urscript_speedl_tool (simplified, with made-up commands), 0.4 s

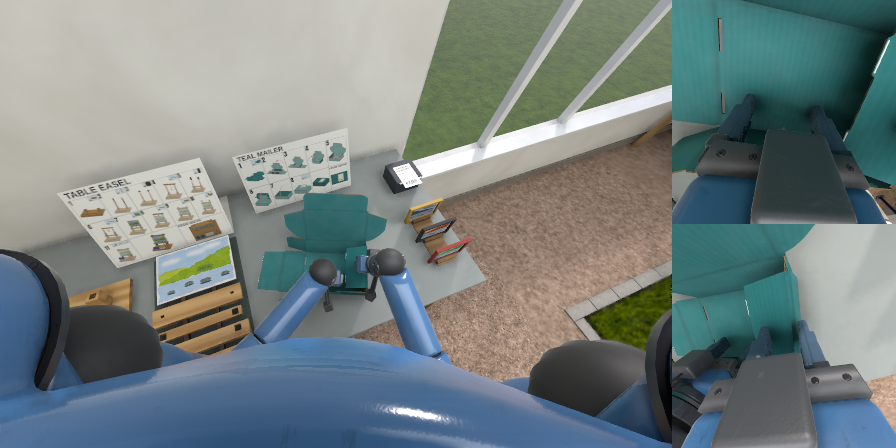R 92 803 308, -18 93 32, 98 19 0, 41. L -32 869 282, 1 98 22, 100 0 -6, 80. Base. Camera 887, 0 86 51, 100 0 0

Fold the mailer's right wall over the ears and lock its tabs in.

right: speedl(in_tool([-0.003, 0.007, 0.029, -0.05, 0.03, -0.03]), a=5)
right: rq_move(164)
left: speedl(in_tool([-0.003, 0.001, 0.008, 0.00, 0.00, 0.00]), a=5)
left: rq_move(38)
set_base([0.000, 0.000, 0.000])
